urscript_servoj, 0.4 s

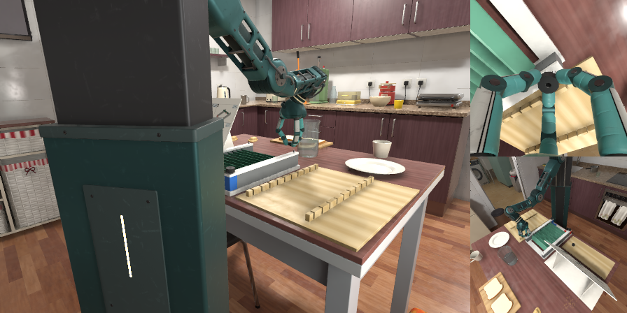R joints 30 44 53 40 -109 78, 549 -190 108, 0 0 -100, -15 -99 0, 22, tips 0 -20 152, 17 10 152, -16 9 152. Torso joints 708. Base. Camera -450 -238 322, 93 25 -26, 26 -97 -2
servoj([0.5175, 0.7702, 0.9212, 0.6898, -1.8977, 1.3629])
rq_move(218)
set_thumb([0.000, -0.020, 0.152])
set_index([0.017, 0.010, 0.152])
set_middle([-0.016, 0.009, 0.152])
set_torso([0.708])
set_base([0.000, 0.000, 0.0000])

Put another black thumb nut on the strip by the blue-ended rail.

servoj([0.5301, 0.8123, 0.7902, 0.6656, -1.8633, 1.2632])
rq_move(243)
set_thumb([0.000, -0.007, 0.146])
set_index([0.002, 0.000, 0.144])
set_middle([-0.001, 0.000, 0.143])
set_base([0.000, 0.000, -0.0002])
